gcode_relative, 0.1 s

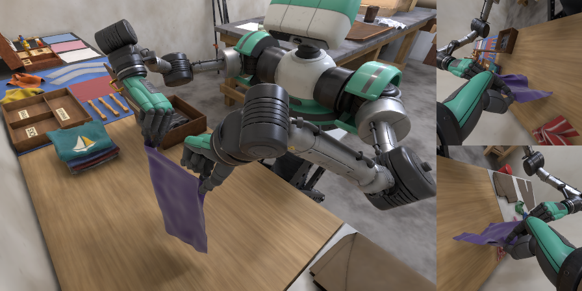R 577 -37 305, 38 10 -92, -43 90 -7, 0, tips 15 38 124, 16 53 125, 6 45 62, -11 43 55, -23 42 51. L 574 142 302, 36 -12 -93, 47 88 7, 0, tips 16 -46 121, 17 -54 124, 7 -45 63, -10 -43 56, -22 -42 51. Base. Camera 749 384 641, -51 -59 -63, -75 66 0

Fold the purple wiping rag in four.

T1 G91 G1 X-1.4 Y-0.5 Z-0.1 A-1.6 B-0.6 C2.1 S0.0
T2 G91 G1 X-1.2 Y-0.2 Z0.8 A0.8 B-0.4 C-0.6 S0.0
